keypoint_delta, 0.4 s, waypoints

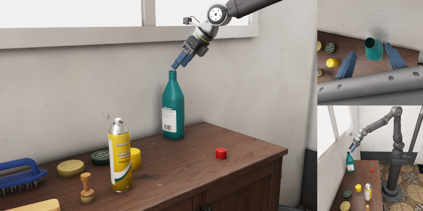R 76 117 1091, -57 76 32, 48 0 88, 68. Camera 1205, -1 24 97, 100 3 0

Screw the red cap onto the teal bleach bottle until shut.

R475537515502500506496500494
